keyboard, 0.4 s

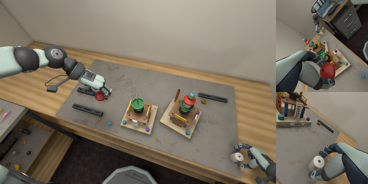R 379 625 72, -30 95 7, 24 0 97, 50, tips 12 8 105, 20 70 105, 5 71 105, -8 34 56. L -180 427 277, 0 100 0, -98 0 19, 42, tips 12 -9 104, 20 -63 105, 5 -64 105, -8 -36 46. Base. Camera 675, -6 83 55, 100 7 0

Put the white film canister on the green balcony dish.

R> x11 thumb 0 5 0 index 0 -8 0 middle 0 -7 0 L> x15
